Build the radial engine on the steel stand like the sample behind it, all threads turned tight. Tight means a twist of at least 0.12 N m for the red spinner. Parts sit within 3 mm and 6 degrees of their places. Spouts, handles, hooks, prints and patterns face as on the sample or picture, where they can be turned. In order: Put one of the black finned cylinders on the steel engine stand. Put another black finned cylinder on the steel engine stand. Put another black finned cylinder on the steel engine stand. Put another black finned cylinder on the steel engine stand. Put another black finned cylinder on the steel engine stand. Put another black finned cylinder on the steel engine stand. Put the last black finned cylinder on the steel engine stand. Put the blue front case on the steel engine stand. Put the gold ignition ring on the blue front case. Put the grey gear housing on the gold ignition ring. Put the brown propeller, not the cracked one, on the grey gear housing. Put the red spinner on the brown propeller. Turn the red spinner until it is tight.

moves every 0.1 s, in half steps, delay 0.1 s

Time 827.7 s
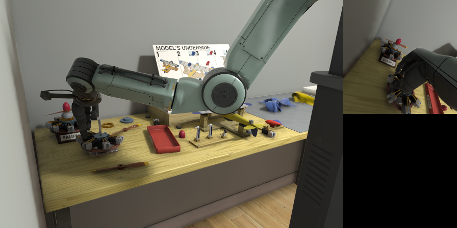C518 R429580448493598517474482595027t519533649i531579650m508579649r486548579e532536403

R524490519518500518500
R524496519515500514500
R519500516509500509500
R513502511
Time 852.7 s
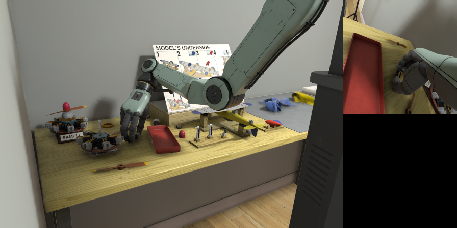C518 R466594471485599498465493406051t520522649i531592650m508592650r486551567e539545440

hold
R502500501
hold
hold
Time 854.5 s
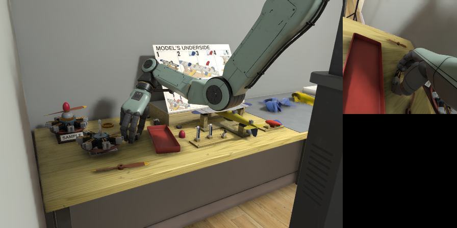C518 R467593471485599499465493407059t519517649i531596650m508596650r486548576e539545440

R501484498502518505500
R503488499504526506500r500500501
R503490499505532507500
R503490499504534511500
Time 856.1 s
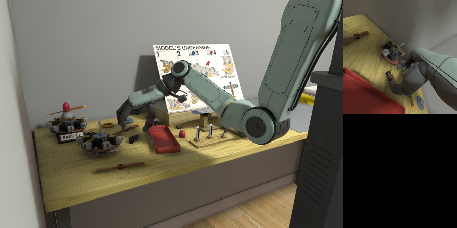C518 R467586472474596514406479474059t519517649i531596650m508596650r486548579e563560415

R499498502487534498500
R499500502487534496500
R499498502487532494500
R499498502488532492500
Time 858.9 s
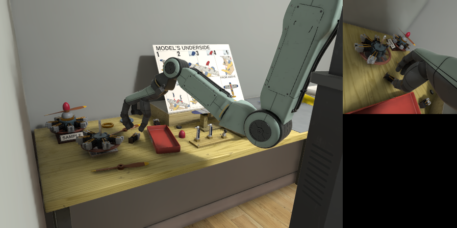C518 R467586473490599504407489535028t519533648i531580650m508580650r486548579e564560411

Rt500501500
Rt500501500
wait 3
R500502500
R500508500
R500516500
R498524499
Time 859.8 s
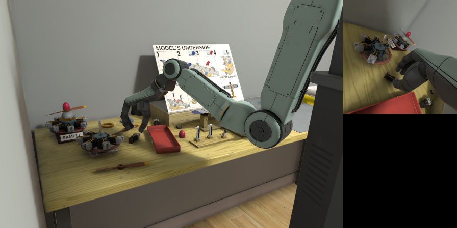C518 R467587473490599504407489535028t519533649i531580650m508580650r486548579e564560411

R498526499
R500524500501498498500
R499516502
R499512502
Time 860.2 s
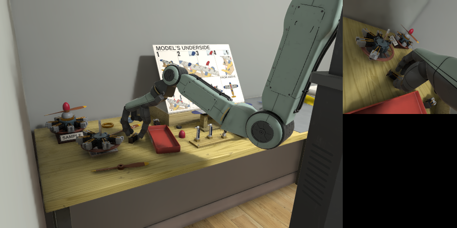C518 R467592473491600504407490535028t519533649i531580650m508580650r486548579e565560410

R500510500
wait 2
Rt500501500i500498500m500499500
Rt500505500i500495500m500496500
Ri500494500m500495500
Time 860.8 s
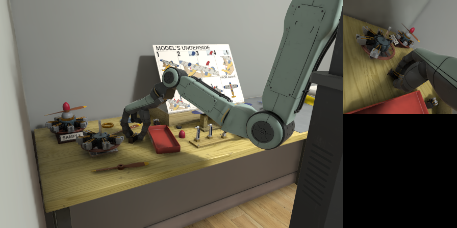C518 R467594473491600504407490535028t519533649i531580650m508580650r486548579e565560410

Rt500505500i500494500m500495500
Rt500504500i500494500m500495500
Rt500504499i499497499m500498499
Rt502519494i498492497m500493496r500500498
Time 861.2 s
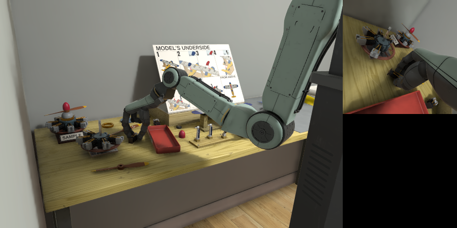C518 R467594473491599504407490535018t519537649i531573651m508575650r486548579e565560410

Rt504532487i497486494m499487493r500500496
Rt504537484i497482493m499483492
Rt504535485r500500497
Rt504535485i497481493r500500497
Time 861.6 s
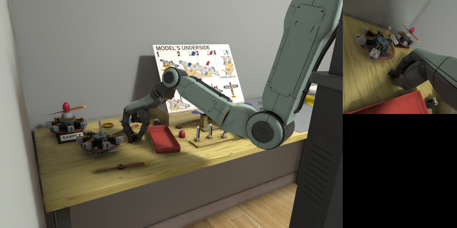C518 R467594473491599504407490535015t520540648i531573650m508574649r486548576e565560410

Rr500500497
Rr500501497
R500492500r500501497
R498482499
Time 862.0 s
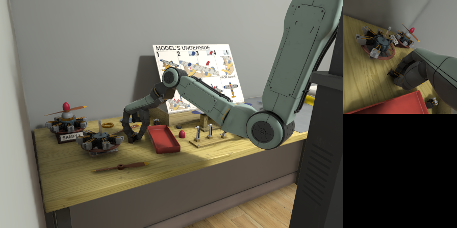C518 R467594473491599504407490535015t519540648i530573650m508574649r486549572e565560410

R493466496502498501500r500501497
R487452496503492499500
R471444490505484498500
R454444484509478500500r500502499
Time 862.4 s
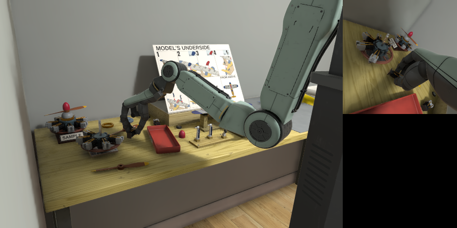C518 R466587472491599505406489532015t519540648i530573650m508574649r486550569e563560411

R438452480512474499500
R430464478511472496500
R431480477510472498500
R437492479510472498500
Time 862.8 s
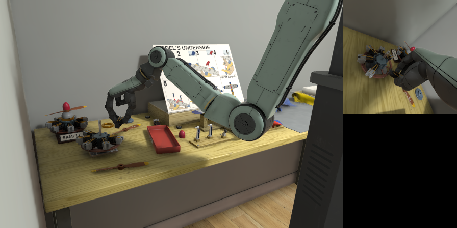C518 R455577469490599510402489515015t519540648i530573650m508574649r486552568e552557417

R450500484510476498500
R464506487507482499500
R479512492504488500500
R492516498
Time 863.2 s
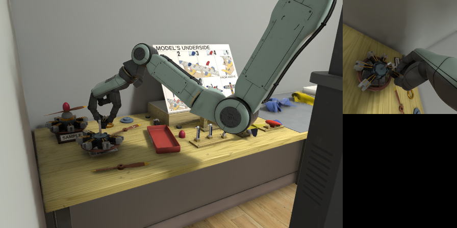C518 R442576465490598516401491495015t519540648i530573650m508574649r486552568e544554420

R500512500
hold
hold
hold
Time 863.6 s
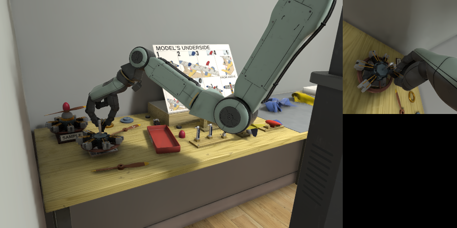C518 R440578464490598517401491491015t519540648i530573650m508574649r486552568e544554419

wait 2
R502502501497500501500
R501502503496498500500
R501502503496498500500
R499504502
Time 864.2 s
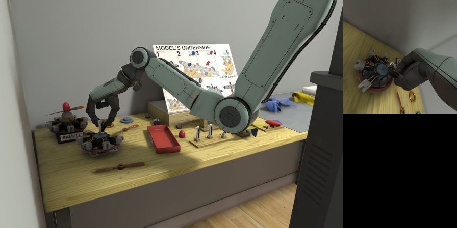C518 R441579465489598516401491491015t519540648i530573650m508574649r486552568e544554420

R500508500497500501500
R501510498499500502500
R503510499504500500500
R500512500506500501500
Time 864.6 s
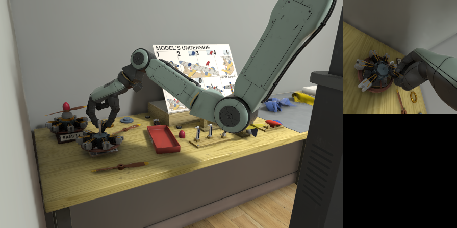C518 R440580465489598514401490491015t519540648i530573650m508574649r486552568e545554420

R500514500506500501500
R502516501507500499500
R502518501
R502520501503498499500
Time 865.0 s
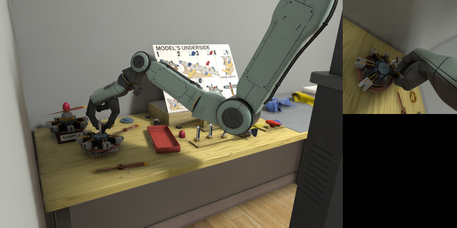C518 R440582465488598518401490491015t519540648i530573650m508575650r486552568e546555419

R502522501
R502524501503500499500
R503526499
R503524499m499481491
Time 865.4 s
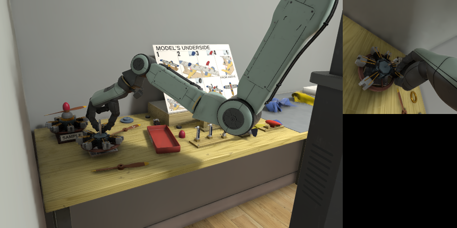C518 R440583465487597519401489490015t519540648i530573650m508575650r486552568e546555418

R503524499
R503526499
R503530499
R502526501497500496500
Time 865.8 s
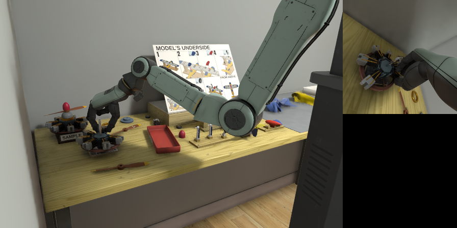C518 R440585465487597519401489490015t519540648i530573650m507575650r486552568e547555418

R501524503490500497500
R501516503486498497500
R501510503488498496500
R501506503490500497500
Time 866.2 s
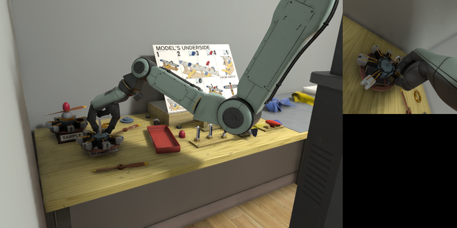C518 R440587465488598512401489491015t519540648i530573650m507575650r486552568e546554420

R502502501492500498500
hold
hold
hold
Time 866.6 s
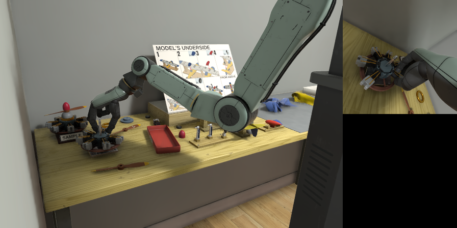C518 R440586466489599507401489491015t519540648i530573650m507574650r486552568e545554421

Rt502521493i499488496m500489495
Rt500504499i500498499m500498499
Rt500499500i500501500m500501500
hold
Rt500499500i499500500
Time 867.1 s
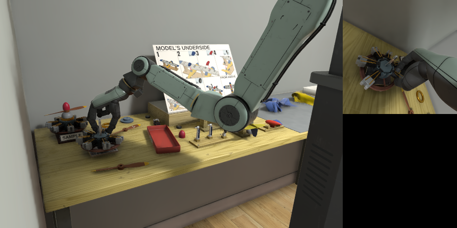C518 R440586466489599507401490491019t519538648i531575650m508577650r486552568e545554421

Ri500501500m500501500
Rt500496500i500504500m500504500
Rt501494500i500505500m500505500r500498505
Rt501496500m500503499r500499506
Ri500501499m500500499r500499506
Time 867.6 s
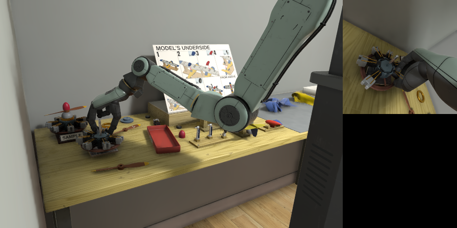C518 R441587465489599507401490491026t519534648i530579650m508580650r486551569e545554421

Ri500499500m501498500r500499506
Rr500498505
R500496500r500498504
R500488500
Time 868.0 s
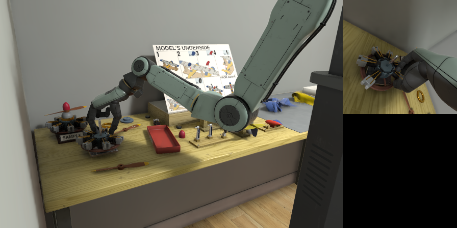C518 R440587465489599507401490491028t519533648i530580650m508580650r486550576e545554421

R506478505
R518468518500504504500
R532464534503506508500
R549472549503506508500
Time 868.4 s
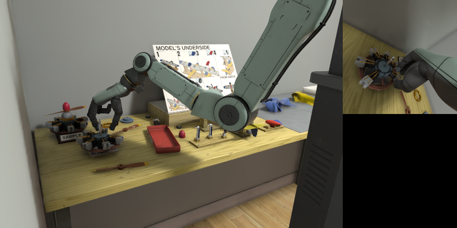C518 R442582467488599507401488492027t519533648i530579650m509579650r486548579e545554422

R554484554502508510500
R550496547502508510500
R538504537503506508500
R524506523
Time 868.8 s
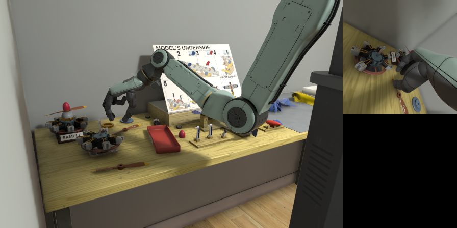C518 R453578478481598510402481498027t519533648i530579650m509579650r486548579e552556422

R513506513501502503500
hold
hold
hold
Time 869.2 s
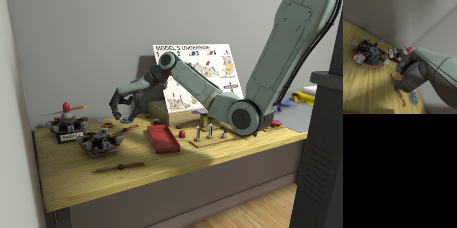C518 R456579482478597511402478499027t519533648i530579650m509579650r486548579e555557422

R500498500
R500486500e500484500
R500468500e500466500
R500456500e500458500
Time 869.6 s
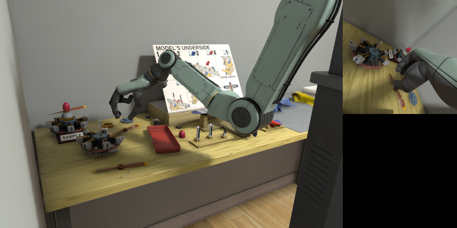C518 R456577482478597511402478499027t519533648i530579650m509579650r486548579e555555422

R501452498e497458501
R500452500e497458501
R500460500e500458500
R500476500e502464496
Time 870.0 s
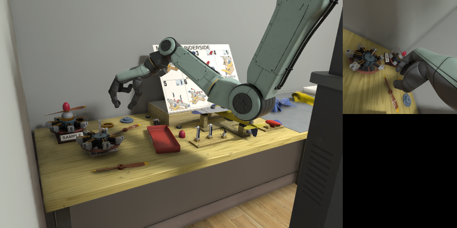C518 R456566481478597511402478499027t519533648i530579650m509579650r486548579e555546422

hold
hold
hold
hold
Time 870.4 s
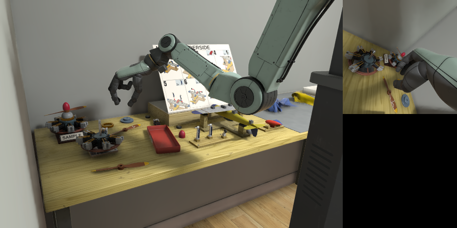C518 R456564481478597511402478499027t519533648i530579650m509579650r486548579e555541422

hold
Ri500501500
Rt500492502i500511502m499492494
Rt499477503i496527503m498478477
Rt500467501i494534500m499477459
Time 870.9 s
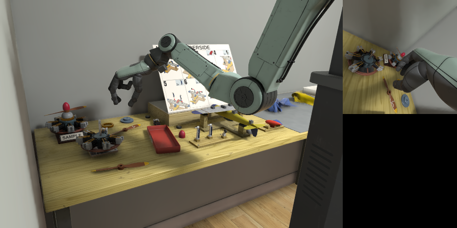C518 R456564481478597511402478499033t519528650i530587652m508573646r486548579e555541422

Rt501466497i491532495m500485453
Rt501476496i493519495m501495470
hold
Rm501500493
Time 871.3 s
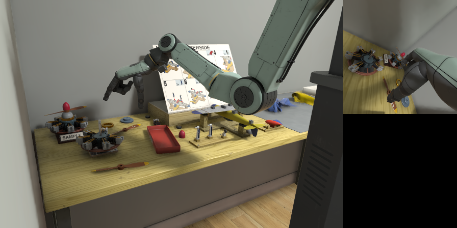C518 R456564481478597511402478499079t520490648i520624649m507553595r486548579e555541422

hold
hold
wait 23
R503496504t500507501i500492501
R506494505503502499500t500511501i500489501
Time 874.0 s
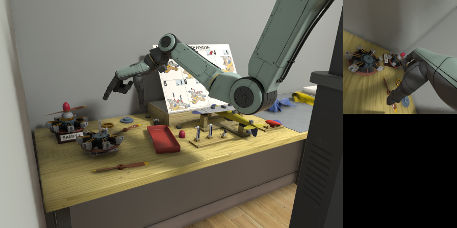C518 R456564481478597511402478499082t520487647i520625648m508553590r486548579e555541422

R510494507507504499500t500512501i500488501
R515494510511504501500t500511500i500490500
R524494519513506504500t500510500i500489500
R531498527513508506500t500511500i500489500
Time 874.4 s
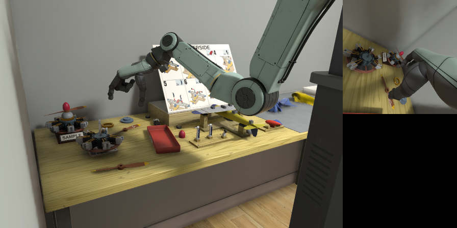C518 R458563483479596516402478500061t520501649i520610650m508553590r486548579e556542420

R540502536513508504500t500511500i500489500
R548508542511508501500t500511500i500490500
R548516547510508498500t500510500i500490500
R548524547509508496500t500510500i500490500
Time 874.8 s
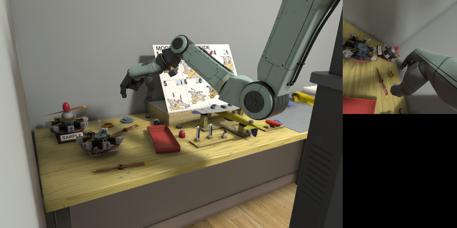C518 R467563491477594526403475504040t520515649i520596650m508553590r486548579e562544417

R546530543507510490500t500509500i500489500
R539534538507510486500t500509500i500495500
R533540532510510480500t500508500i500496500
R525542526513510478500t500503500i500497500
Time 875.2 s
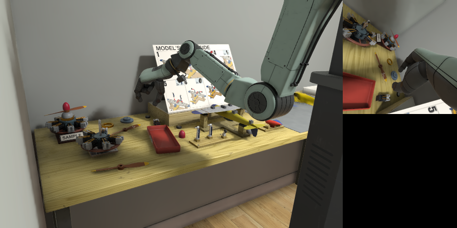C518 R477570501485593533402481509023t520526649i520584650m508553589r486548579e564544417

R518544518513510478500t500499500i499500500
R515548514513510479500t500507499i501493499m500500499r500500499
R511548510510506485500t500501500i500499500m499500500r500500501
R508546506507504490500t500504499i500496499r500501500
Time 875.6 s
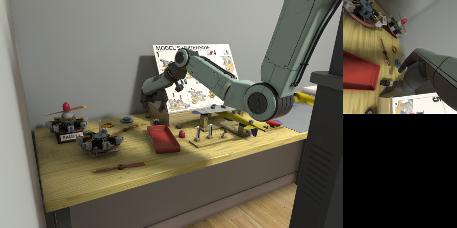C518 R483580507503591542401496516017t520530649i520581650m508553589r486548579e564544416

R504536504t500498501i500502501m500500501r500500501
R501522503501500498500
R502510501501500498500t500499500
R500502500
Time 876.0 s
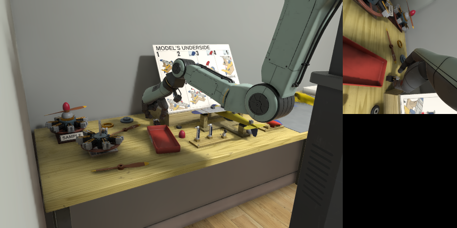C518 R484588508508589545402500517016t520532649i521581650m508553590r486548580e564544415

hold
hold
hold
R501506503
R501512507
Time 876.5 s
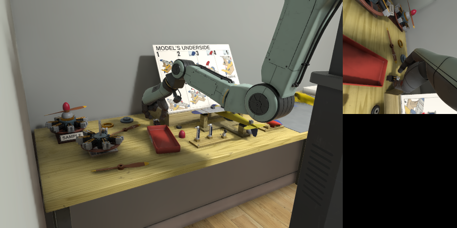C518 R484588508508589545402500517016t520532648i521581650m508553590r486548580e564544415

R502520510499500502500
R503524513
R502522510
R501516507
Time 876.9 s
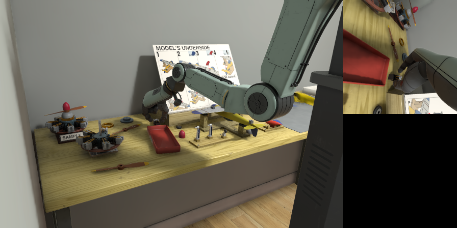C518 R484592510508589544402500517016t520532648i521581650m508553590r486548580e564544416

R502512505
R502510505
hold
hold
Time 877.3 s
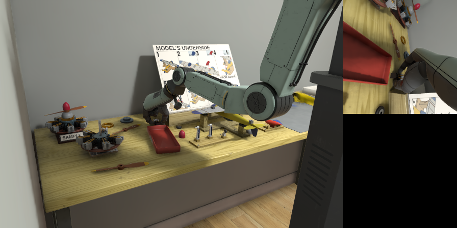C518 R485595511508589544402500517016t520532648i521581650m508553590r486548580e563544417

hold
Rt500503500i500496500
Rt500504500i500494500
Rt500504500
Rt500504500i501493499
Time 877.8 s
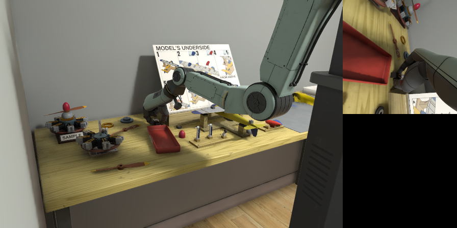C518 R485595511507589545402500517012t520534648i520579651m508553590r486548580e563544417

Rt500501500i501496499
Rt500506498i501491497m500500498r500500498
Rt501512497i502486496m500499496r500500496
Rt501512497i502488497
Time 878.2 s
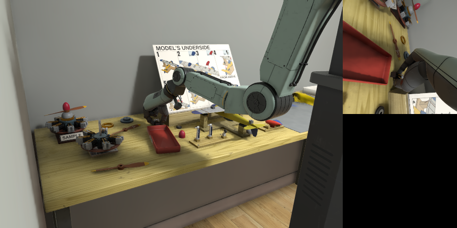C518 R485595511508589545402500517008t520536648i521575650m508553589r486548579e563544417

Rt500507498i501493498m500500496r500500496
Rt500505499i501495499m500500496r500500497
Rm500500496r500500497
Rm500500496r500501497
